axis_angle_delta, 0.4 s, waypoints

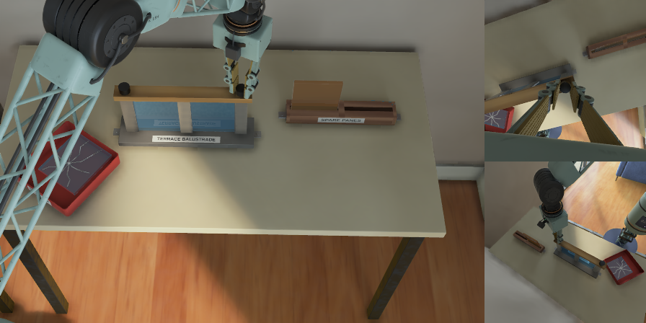R 764 -522 226, 0 0 -100, -40 -91 0, 28. Camera -313 -532 1614, 52 0 -85, 2 -100 1

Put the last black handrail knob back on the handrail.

position: 0.0 0.0 -0.1; gripper: 3.8
